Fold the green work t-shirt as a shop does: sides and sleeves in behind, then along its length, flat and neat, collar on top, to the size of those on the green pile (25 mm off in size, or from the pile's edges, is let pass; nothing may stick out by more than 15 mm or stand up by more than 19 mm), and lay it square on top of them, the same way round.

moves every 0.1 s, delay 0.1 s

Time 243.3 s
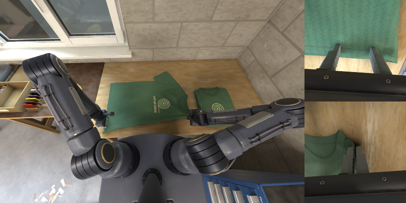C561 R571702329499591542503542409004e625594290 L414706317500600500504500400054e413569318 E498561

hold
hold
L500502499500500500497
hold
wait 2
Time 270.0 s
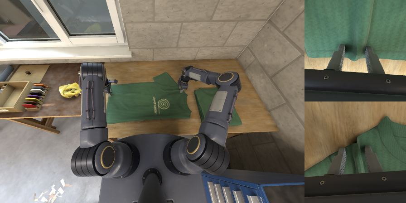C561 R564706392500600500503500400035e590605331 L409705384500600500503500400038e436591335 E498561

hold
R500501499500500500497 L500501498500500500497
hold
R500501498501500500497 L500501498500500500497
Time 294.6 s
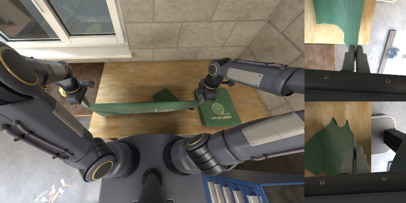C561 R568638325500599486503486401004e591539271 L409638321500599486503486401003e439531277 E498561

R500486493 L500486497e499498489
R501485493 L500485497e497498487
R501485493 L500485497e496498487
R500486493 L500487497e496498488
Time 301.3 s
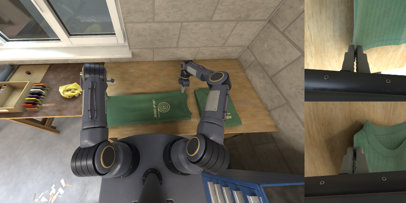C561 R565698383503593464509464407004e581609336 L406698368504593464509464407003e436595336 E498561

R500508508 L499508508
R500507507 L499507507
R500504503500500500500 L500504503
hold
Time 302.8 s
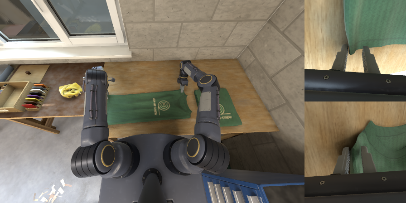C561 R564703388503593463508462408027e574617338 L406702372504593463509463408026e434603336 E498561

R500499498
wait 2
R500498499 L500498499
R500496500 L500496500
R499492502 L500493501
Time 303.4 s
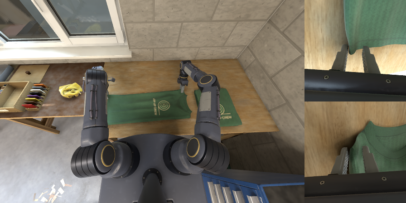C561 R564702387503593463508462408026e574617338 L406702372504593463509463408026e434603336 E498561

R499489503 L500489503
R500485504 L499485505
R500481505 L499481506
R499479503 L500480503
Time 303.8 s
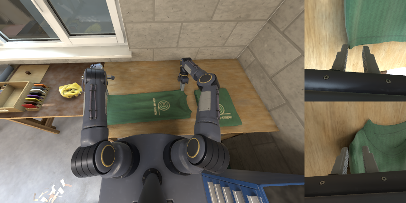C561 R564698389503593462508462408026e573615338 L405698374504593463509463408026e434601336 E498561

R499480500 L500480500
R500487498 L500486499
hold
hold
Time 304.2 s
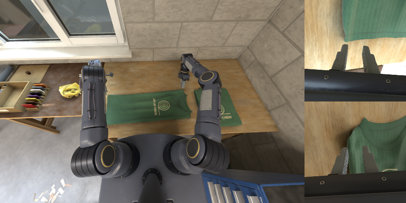C561 R564691391503593463508463408026e573611339 L405690375504593463509463408026e434597336 E498561

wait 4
R500499498
hold
hold
R495497494501504499540 L501497498501501500540
R490494488502509499540 L501496498501501500540
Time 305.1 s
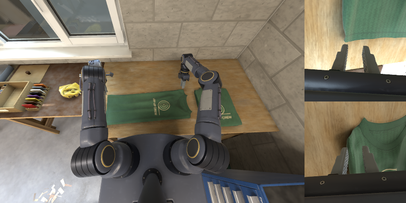C561 R564691390503593463508462408026e573611338 L405691375504593463509463408026e434597335 E498561

R487491485503511498540e517483494 L501494498501501500540
R485491485503511498540e515485494 L501494498502502500540
R483492484502512498540 L501494499502502500531
R482492482502513498533 L502493499502502500500
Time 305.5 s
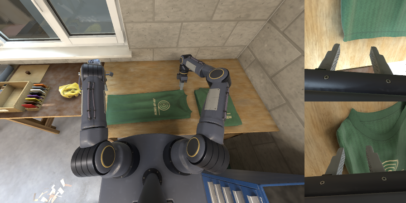C561 R559688386501594465495465406040e580603335 L406689375503593464507464407056e435593335 E498561

R480492480503513498500 L502493498502502500500
R478491479503514498500 L503493498502502500500
R477491479503515498500 L503493498502502500500
R477492479503515498500 L503492498502502500500e507493499
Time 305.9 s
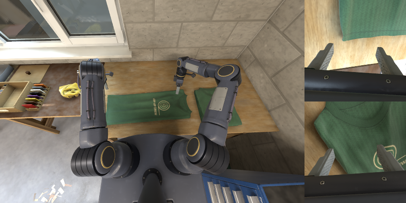C561 R550685377497595470473470408080e584594332 L407686374502595467504467406080e436589334 E498561

R475493478503515498500 L503492498502502500500
R474494477503515498500 L504493498502502500500
R474495477503515497500 L504493498502503500500
R474496477503515497500 L503493497502503500500
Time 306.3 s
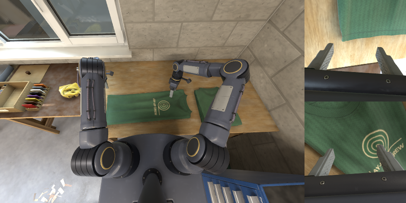C561 R539682368495597476452476416080e585585329 L408683374501595470501470405080e439584333 E498561

R473497478503515498500e491488499 L504493497502502500500
R473498478503516498500e489489500 L505493498502502500500
R472499478503516498500e485488501 L505494498502502500500
R473500478503516497500e482488502 L505494498502502500500
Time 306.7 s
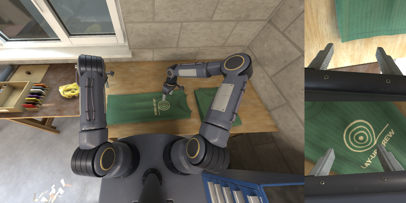C561 R529681359494598481435481426080e581578328 L410681373500596473498473404080e441580332 E498561

R473501479503515497500e479489502 L505494498502503500500
R473502480503515498500 L505494497502503500500
R473502480503515498500 L506495497502502500500
R474502481503515498500 L507495498502502500500
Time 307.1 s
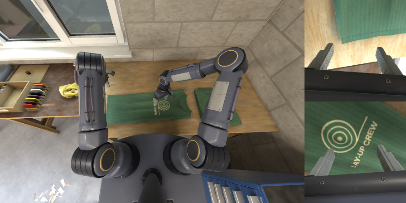C561 R516682350494599487419488443080e571572329 L412678373499597476494476403080e443575330 E498561

R475504482503515497500 L506495498502502500500
R476504482503514497500 L506495498502502500500
R477504483503513498500 L506496497502502500500
R478505485502513498500 L506496498502502500500
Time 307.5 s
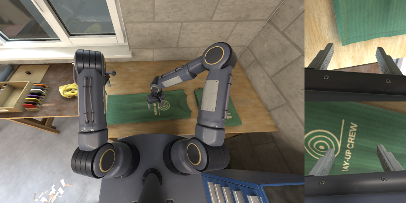C561 R504683342496600493407494464080e557568329 L415676372498598479490479403080e445572328 E498561

R480505486502513498500 L506496498502502500500
R482504487503512498500 L505497498
R484504488503511498500e474499498 L505498498501501500500
R486504490502510499500e480502499 L504498498502502500500
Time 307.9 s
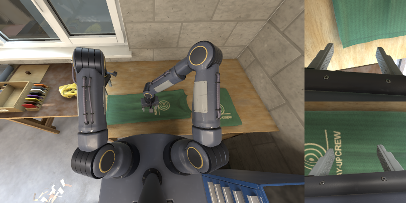C561 R496686337498600497402498480080e543565328 L417675372498598482488481402080e446569327 E498561

R492503494501506500500e488501499
hold
R501499499500500500500
L501499499
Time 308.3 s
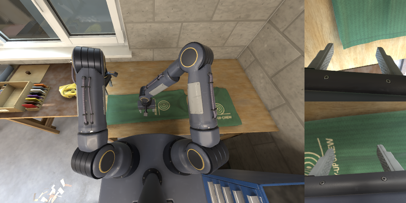C561 R491687333500600500400500492080e537566328 L418675372498599483486483402080e447568326 E498561

hold
hold
L501498499
R501500500 L502498499
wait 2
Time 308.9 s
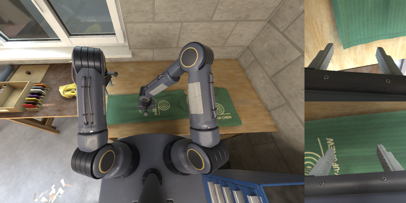C561 R491687333500600500400500492080e538566328 L419675371498599483486483402080e447567326 E498561

hold
R500499499 L501500499
L504501500500501500500
L510504501500503499500
L517507502500505498500e500504502
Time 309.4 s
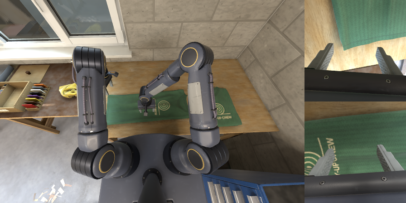C561 R491687334500600500400500492080e538566328 L419675372498599483486483403080e447568326 E498561

L523509503500507497500e498504502
L529511504501509496500e497505503
L537513505502511495500e498505503
L544513505502512494500e498506503
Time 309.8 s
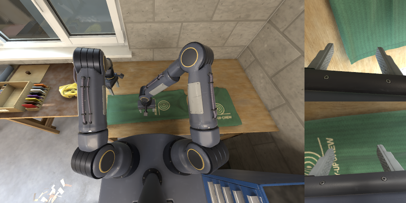C561 R491687334500600500400500492080e538566328 L431680374501599484473485405080e447569327 E498561

L551512506503514493500e497507504
L557510506504515492500e496507504
L564507505505516491500e496507504
L565504502505517490500e495508504
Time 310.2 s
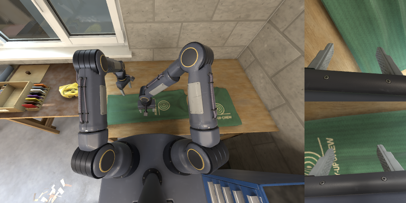C561 R491687334500600500400500492080e538566328 L450685376507599487454491411080e446571328 E498561

L559503494503518491500e493510504
L549502483500520494500e489512505
L537501474497523497500e486513505
L525500471496525499500e483515505
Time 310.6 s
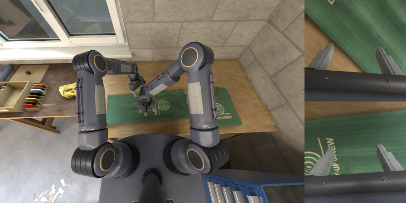C561 R491687334500600500400500492080e537566328 L478687372515598486428501431080e443575330 E498561

L517498475497524500500e481517505
L512494482500523501500e481517504
L509490490503520502500e483515503
L508488496505518502500e484515502
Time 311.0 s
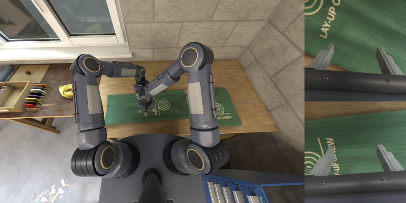C561 R491687334500600500400500492080e537566328 L484686364509597479410499457080e435581331 E498561

L507487503507515501500e486514502
L505486507508513501500e487513501
L504485509508511501500e490511501
L503485509508509501500e491511501
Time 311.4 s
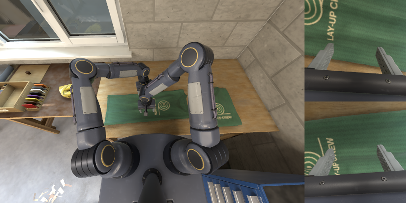C561 R491687334500600500400500492080e538566328 L487679365502599489402500482080e428586332 E498561

L502487509507506501500e492508500
L501489508506504501500e494506500
L501492506505502501500e496505500
L501496503503501500500
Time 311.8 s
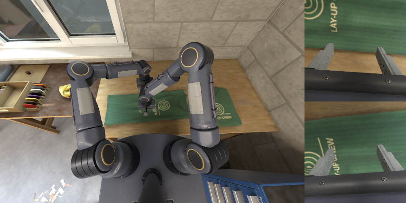C561 R491687334500600500400500492080e538566328 L488674369500600499400500491080e425590332 E498561

L500498500
hold
hold
L501501499
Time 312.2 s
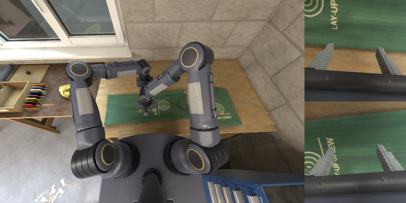C561 R491687334500600500400500492080e538566328 L488673370500600500400500491080e424590332 E498561

R501502500 L501507499
R501506500 L501514499
R500509499 L500522499
R500511499 L500528500
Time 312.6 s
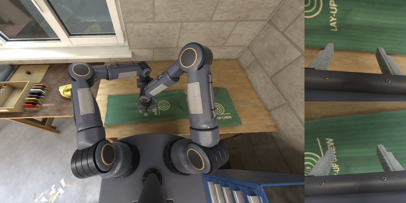C561 R491689334500600500400500492080e537566328 L488678370500600500400500491080e425592332 E498561

R500514500 L500531500
R500516500 L501532500e504522505
R501516500 L500530499e505522505
R501516499 L500527499e503519503
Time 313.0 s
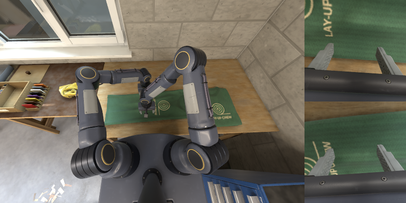C561 R491696334500600500400500492080e534571330 L488692370500600500400500491080e426599334 E498561

R500515499 L500522499
R500513499 L500518499
R500510499 L500514500
R501509499 L500512499
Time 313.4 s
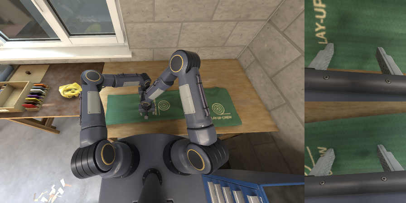C561 R491701334500600500400500492080e530575331 L488701370500600500400500491080e428606335 E498561

R501507499 L501508499
R500505499 L501505499
R500503499 L500503499
R500502499 L500503499
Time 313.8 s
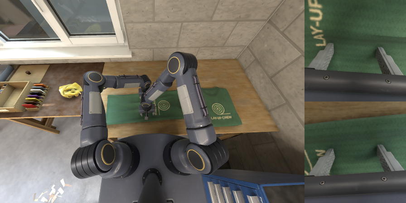C561 R491705334500600500400500492080e529577332 L488705370500600500400500491080e429608336 E498561

R500502499
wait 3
R500501499500500500497 L500502499500500500497
hold
hold
L500502499500500500497
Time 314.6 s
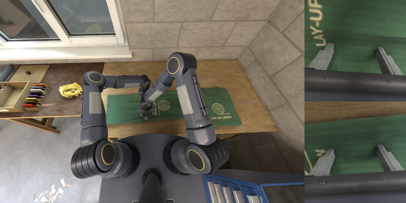C561 R491705334500600500400500492080e528578332 L488705370500600500400500491078e429608336 E498561

hold
R501502499500500500497 L500502499500500500497
hold
R501501499500500500497 L500502499500500500497
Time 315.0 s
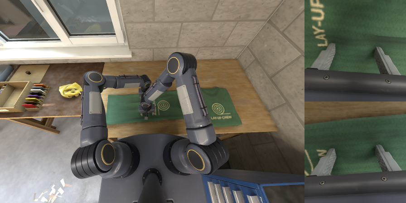C561 R491705334500600500400500492075e528578332 L488705370500600500400500491073e429608336 E498561

hold
R501502499500500500497 L500502499500500500497
hold
R500501499500500500497 L500502499500500500497
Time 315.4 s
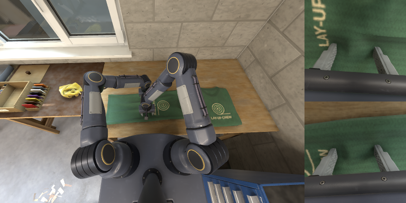C561 R491705334500600500400500492070e528578332 L488705370500600500400500491069e429608336 E498561

hold
R501502499500500500497 L500502499500500500497
hold
R501501499500500500497 L500502498500500500497
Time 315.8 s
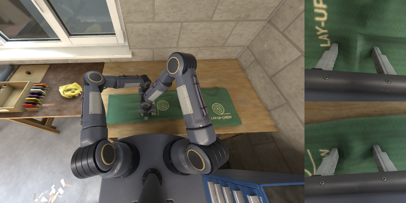C561 R491705334500600500400500492065e528578332 L488705370500600500400500491064e429608336 E498561

hold
R501502499500500500497 L500502499500500500497
hold
R501501499500500500497 L500502498500500500497
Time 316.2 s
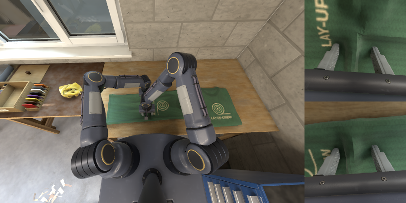C561 R491705334500600500400500492060e528578332 L488705370500600500400500491059e429608336 E498561

hold
R500502499500500500497 L500502499499500500497
hold
R501501499500500500497 L500502499500500500497
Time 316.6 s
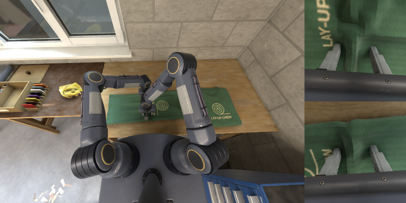C561 R491705334500600500400500492055e528578332 L488705370500600500400500491054e429608336 E498561

hold
R501502499500500500497 L500502498500500500497
hold
R501501499500500500497 L500502499500500500497
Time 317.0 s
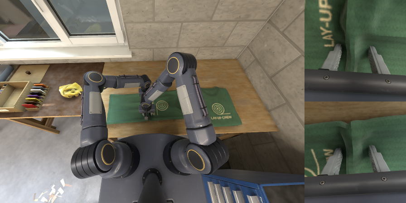C561 R491705334500600500400500492050e528577332 L488705370500600500400500491050e429608336 E498561

hold
R500502499500500500497 L500502499500500500497
hold
R501501499500500500497 L500502498500500500497
